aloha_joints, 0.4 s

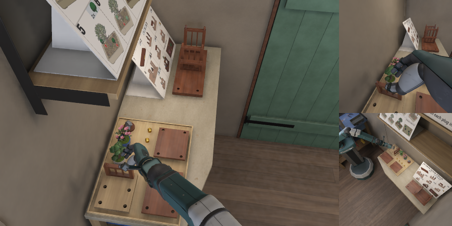R joints -54 49 75 2 58, 487 659 1062, -14 68 -72, 98 21 0, 29, tips 16 25 125, 22 69 125, 4 68 125. Torso joints 684. Base. Camera 18 303 2010, 59 23 -77, 36 -93 0
[-0.949, 0.847, 1.301, 0.036, 1.010, 0.30, 0.016, 0.025, 0.125, 0.022, 0.069, 0.125, 0.004, 0.068, 0.125, 0.684, 0.000, 0.000, 0.000]

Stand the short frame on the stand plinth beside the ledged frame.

[-0.949, 1.036, 1.126, 0.020, 1.011, 0.30, 0.015, 0.024, 0.124, 0.022, 0.069, 0.125, 0.004, 0.068, 0.125, 0.684, 0.000, 0.000, 0.000]
